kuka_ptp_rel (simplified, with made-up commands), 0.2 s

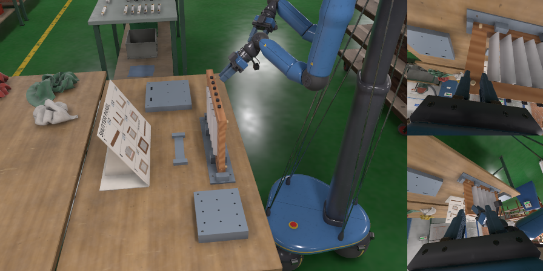R joints 21 -7 127 51 -111 -67, 403 -163 341, 25 69 -68, -94 34 0, 45. L joints -39 0 105 -40 -82 60, 499 60 252, 65 29 -71, -40 91 0, 24. Torso joints 845. Base. Camera 121 1463 982, 26 -77 -59, -95 -31 -2

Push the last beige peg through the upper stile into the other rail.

R: PTP_REL {A1 -0.04, A2 0.07, A3 -0.10, A4 -0.02, A5 0.03, A6 0.01}
L: PTP_REL {A1 -4.16, A2 -1.37, A3 4.42, A4 -1.24, A5 -4.93, A6 1.07}
